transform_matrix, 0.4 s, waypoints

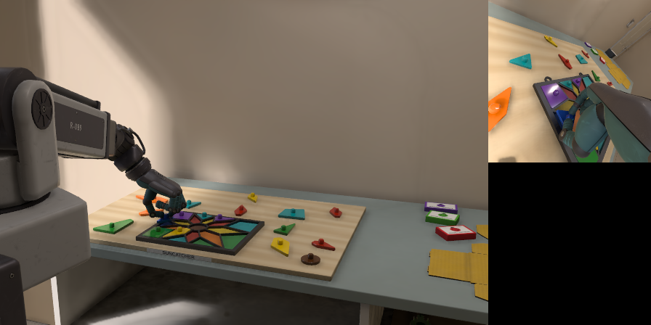R 585 120 33, 0 0 -100, 62 -78 0, 0, tips 18 35 104, 19 58 104, 7 33 77, -8 30 70, -17 31 62. Base. Camera -396 -684 489, 83 49 -24, 51 -86 0
matrix: 0.783 0.622 -0.004 0.585 0.622 -0.783 0.003 0.120 -0.001 -0.005 -1.000 0.033; gripper: 0.000; thumb: 0.018 0.035 0.104; index: 0.019 0.058 0.104; middle: 0.007 0.033 0.077; ring: -0.008 0.030 0.070; little: -0.017 0.031 0.062
base: 0.000 0.000 0.000

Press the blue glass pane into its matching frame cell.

matrix: 0.781 0.625 -0.003 0.585 0.625 -0.781 0.003 0.121 -0.001 -0.005 -1.000 0.020; thumb: 0.018 0.037 0.104; index: 0.019 0.055 0.102; ring: -0.008 0.030 0.068; little: -0.017 0.032 0.063
